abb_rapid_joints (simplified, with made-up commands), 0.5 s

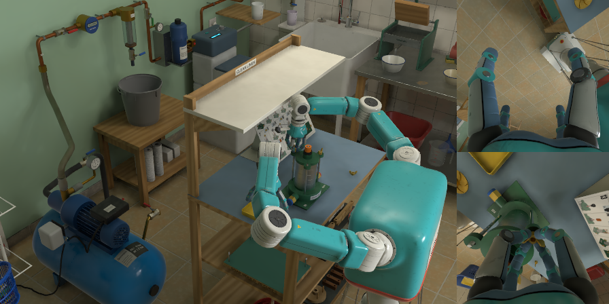R joints 88 69 -70 87 -81 94 -50, 521 -341 214, 4 -1 -100, -4 -100 1, 11, tips 0 -12 123, 13 0 122, 0 12 122, -12 0 123. L joints 105 59 -67 102 -66 102 -20, 417 180 312, 0 0 -100, 0 -100 0, 126, tips 0 73 123, 73 0 123, 0 -73 123, -73 0 123. Torso joints 398. Base. Camera -156 1532 1486, 39 -74 -55, -88 -47 0
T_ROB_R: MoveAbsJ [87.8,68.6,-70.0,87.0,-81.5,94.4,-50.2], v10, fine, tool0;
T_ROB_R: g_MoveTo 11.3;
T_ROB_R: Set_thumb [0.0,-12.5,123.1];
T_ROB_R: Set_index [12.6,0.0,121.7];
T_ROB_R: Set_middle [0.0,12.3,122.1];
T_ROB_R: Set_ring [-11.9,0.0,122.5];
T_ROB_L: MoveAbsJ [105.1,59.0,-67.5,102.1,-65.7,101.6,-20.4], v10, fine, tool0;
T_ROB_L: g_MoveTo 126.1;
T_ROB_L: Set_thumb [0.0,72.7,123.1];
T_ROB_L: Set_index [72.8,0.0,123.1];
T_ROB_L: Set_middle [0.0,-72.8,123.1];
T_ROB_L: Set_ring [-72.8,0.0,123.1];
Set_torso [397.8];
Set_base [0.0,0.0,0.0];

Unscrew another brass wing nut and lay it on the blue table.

T_ROB_R: MoveAbsJ [87.3,68.5,-68.6,86.9,-81.8,95.4,-71.7], v20, fine, tool0;
T_ROB_R: g_MoveTo 0.2;
T_ROB_R: Set_thumb [0.0,-1.2,116.9];
T_ROB_R: Set_index [-0.4,-1.0,114.8];
T_ROB_R: Set_middle [0.0,-0.7,115.1];
T_ROB_R: Set_ring [2.9,-0.5,114.6];
T_ROB_L: MoveAbsJ [105.0,58.9,-67.5,102.1,-65.7,101.6,-20.4], v10, fine, tool0;
Set_base [-0.2,0.0,0.0];
